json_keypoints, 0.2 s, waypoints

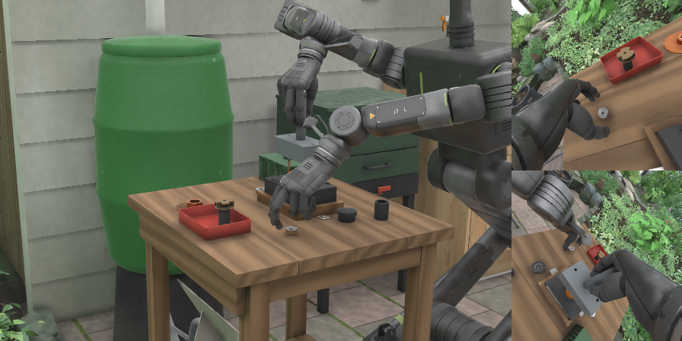R 531 -1 208, -1 0 -100, 90 43 0, 13, tips 16 33 124, 23 60 126, 6 63 125, -10 43 56, -22 42 51. L 651 151 38, 2 -17 -99, -100 -9 0, 64, tips 15 -7 124, 24 -86 125, 6 -86 126, -10 -40 66, -21 -39 59. Base. Camera 1424 1340 519, -48 -84 -26, -87 50 1
{"right": {"points": [532.0, -2.0, 327.8, 516.0, -8.6, 207.9, 546.1, 5.9, 207.8], "thumb": [15.6, 33.0, 124.4], "index": [23.4, 60.2, 125.7], "middle": [5.8, 62.6, 125.3], "ring": [-9.9, 42.9, 55.7], "little": [-21.8, 41.5, 51.0]}, "left": {"points": [649.1, 171.8, 156.0, 609.1, 147.7, 37.7, 693.0, 155.1, 37.8], "thumb": [14.5, -6.7, 124.3], "index": [24.1, -85.8, 125.2], "middle": [6.1, -86.2, 125.6], "ring": [-9.8, -40.2, 65.9], "little": [-21.0, -39.2, 59.3]}, "base": [0.0, 0.0, 0.000]}

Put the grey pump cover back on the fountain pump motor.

{"right": {"points": [531.2, -3.4, 322.0, 521.5, -6.1, 202.0, 539.5, 2.6, 202.1], "thumb": [17.6, 53.6, 117.4], "index": [21.9, 50.8, 122.3], "middle": [5.6, 52.5, 121.2], "ring": [-10.1, 43.2, 55.5], "little": [-21.4, 41.5, 51.0]}, "left": {"points": [649.3, 171.8, 156.1, 608.9, 147.7, 37.8, 693.5, 155.2, 37.9], "thumb": [14.6, -5.9, 124.3], "index": [24.0, -85.1, 125.1], "middle": [6.1, -86.0, 125.7], "ring": [-9.9, -40.2, 66.1], "little": [-21.1, -39.2, 58.7]}}
